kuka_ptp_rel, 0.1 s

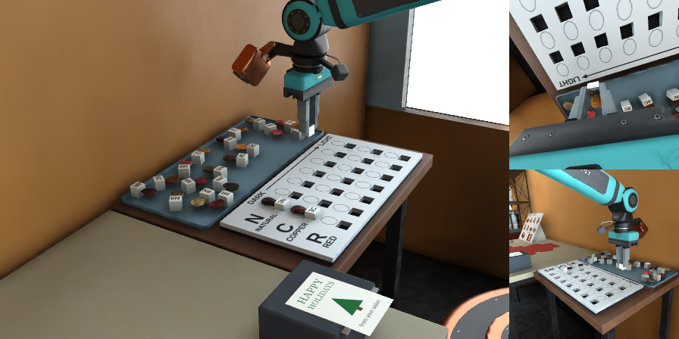R joints 19 -3 115 0 68 6, 571 -179 74, 0 -1 -100, 42 91 0, 21. Base. Camera 408 996 589, 21 -86 -46, -98 -22 -3

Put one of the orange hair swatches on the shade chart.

PTP_REL {A1 0.18, A2 -2.12, A3 2.30, A4 0.00, A5 -0.23, A6 -1.10}
GRIP(11.0)
